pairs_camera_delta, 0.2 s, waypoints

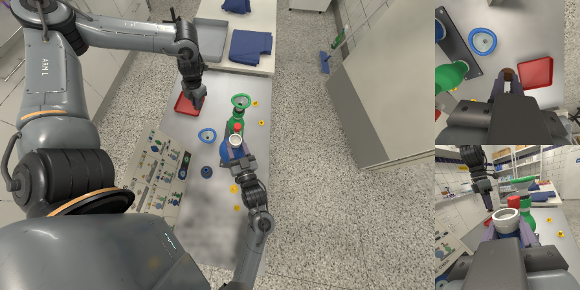R 67 -9 604, -27 -89 37, 96 -25 10, 47. L -93 -187 706, 0 39 92, -77 -59 25, 17. Base. Head 49 67. Camera 1507, 0 -39 -92

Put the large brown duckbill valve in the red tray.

R: position x=+0 y=+0 z=+0 rotation rx=+0.0 ry=+0.1 rz=+0.0 grip=-10 | L: position x=-21 y=-31 z=+47 rotation rx=+0.5 ry=+2.2 rz=+5.3 grip=-16 | base forward=+0 left=+0 turn_left=+0.0 | head pan=-0.1 tilt=+0.0
